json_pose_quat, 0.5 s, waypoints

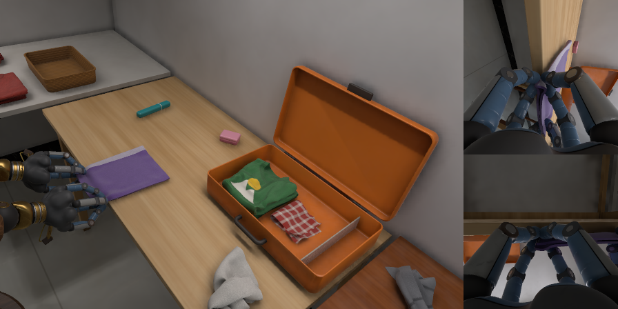R 601 -79 3, 91 9 -40, 22 73 65, 10, tips 0 -13 176, 11 -2 173, -1 17 178, -14 1 177. L 603 91 3, 91 -10 -41, 36 67 65, 8, tips 0 14 176, 15 -1 176, 1 -13 175, -14 2 176. Base. Camera 365 -920 850, 54 58 -61, 77 -63 8
{"right": {"position": [0.601, -0.079, 0.003], "rotation": [0.494, 0.284, 0.788, 0.233], "gripper": 0.010, "thumb": [0.000, -0.013, 0.176], "index": [0.011, -0.002, 0.173], "middle": [-0.001, 0.017, 0.178], "ring": [-0.014, 0.001, 0.177]}, "left": {"position": [0.603, 0.091, 0.003], "rotation": [0.514, 0.363, 0.756, 0.180], "gripper": 0.008, "thumb": [0.000, 0.014, 0.176], "index": [0.015, -0.001, 0.176], "middle": [0.001, -0.013, 0.175], "ring": [-0.014, 0.002, 0.176]}, "base": [0.000, 0.000, 0.000]}

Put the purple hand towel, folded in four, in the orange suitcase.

{"right": {"position": [0.603, -0.080, 0.013], "rotation": [0.493, 0.285, 0.788, 0.232], "gripper": 0.000, "thumb": [0.000, 0.005, 0.164], "index": [-0.009, 0.000, 0.159], "middle": [0.000, -0.014, 0.157], "ring": [0.014, 0.000, 0.157]}, "left": {"position": [0.605, 0.091, 0.013], "rotation": [0.505, 0.364, 0.763, 0.175], "gripper": 0.000, "thumb": [0.000, -0.003, 0.166], "index": [-0.011, 0.001, 0.158], "middle": [0.000, 0.012, 0.158], "ring": [0.013, 0.000, 0.158]}}
